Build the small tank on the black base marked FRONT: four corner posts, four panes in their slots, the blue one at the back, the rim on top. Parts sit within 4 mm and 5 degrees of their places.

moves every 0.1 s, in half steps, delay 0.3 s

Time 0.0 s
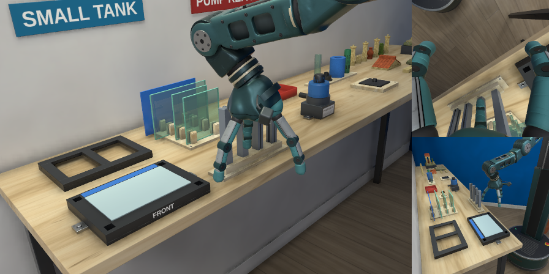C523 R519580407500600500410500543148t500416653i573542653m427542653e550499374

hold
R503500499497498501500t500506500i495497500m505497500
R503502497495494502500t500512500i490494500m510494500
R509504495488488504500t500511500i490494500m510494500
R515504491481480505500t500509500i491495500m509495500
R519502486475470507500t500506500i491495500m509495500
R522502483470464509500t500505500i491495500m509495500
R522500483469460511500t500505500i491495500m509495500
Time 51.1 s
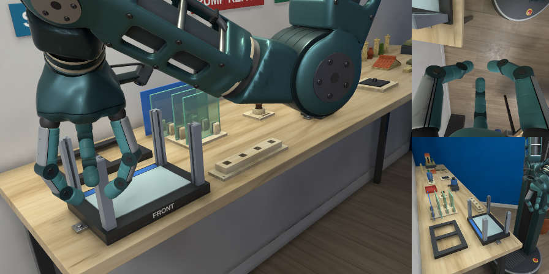C523 R464556347494600500536502407028t500478652i519511652m481511653e529526354

B482501451
B479501442
B476501435
R500500500 B474502428
B472502422
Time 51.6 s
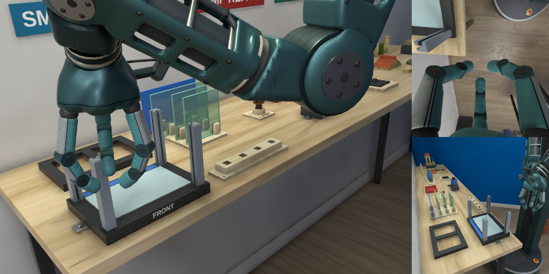C523 R469556357494600500523502403028t500478652i519511652m481511653e535526355

B471502420
B470502420
B470502418
B471502419
B472502423
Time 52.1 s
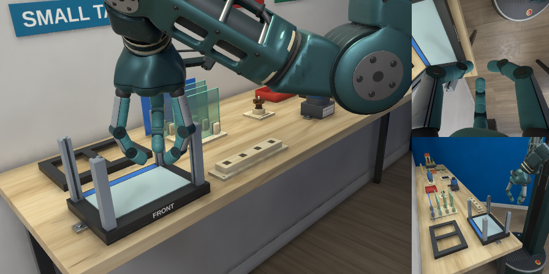C523 R484556373495600502496502400028t500478652i519511652m481511653e547526353

B474502429
B476502435
B479502443
B483501453
B486501463
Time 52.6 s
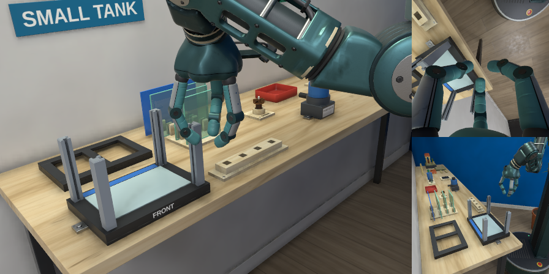C523 R503556385495600503469502405028t500478652i519511652m481511653e558526349

B490501473
R497502501 B494501484
R498500499 B500501495
B507501501
B517501503
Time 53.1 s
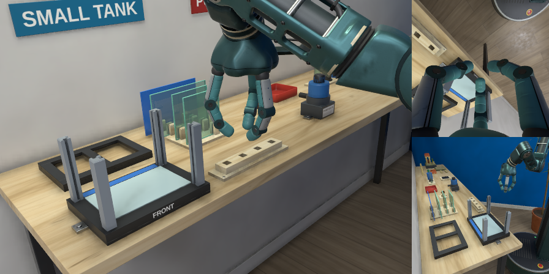C523 R514556389496600504455502411028t500478652i519511652m481511653e562526345

B527501504
B537501504
B545501504
B553501506
B560501508
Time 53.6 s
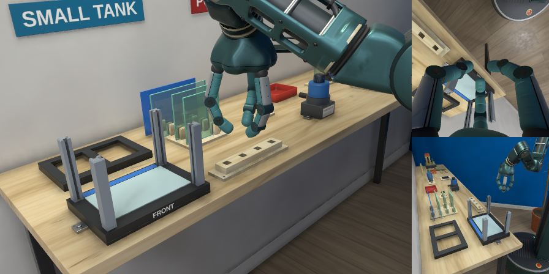C523 R512556395496600504457502410028t500478652i519511652m481511653e561526355

B565501510
B568501511
B570501511
B571500511
B571500511
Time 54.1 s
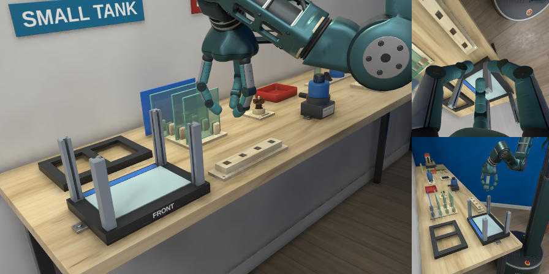C523 R507556422496600504460502408028t500478652i519511652m481511653e558526386

B568500512
B565500513
B559500512
B553500511
B546500510
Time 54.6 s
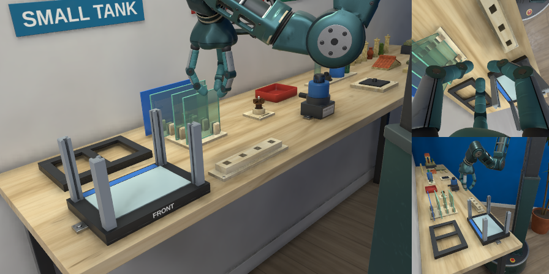C523 R500556456496600503464502407028t500478652i519511652m481511653e553526421

B538500508
B528500506
B518500504
hold
hold
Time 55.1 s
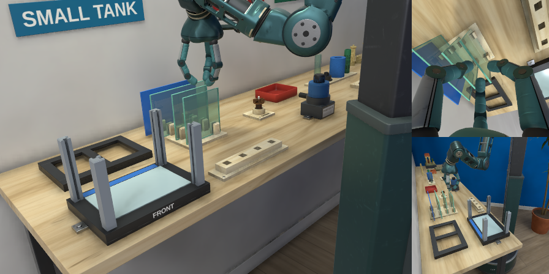C523 R495556478495600503467501406028t500478652i519511652m481511653e548526442

hold
hold
hold
hold
hold
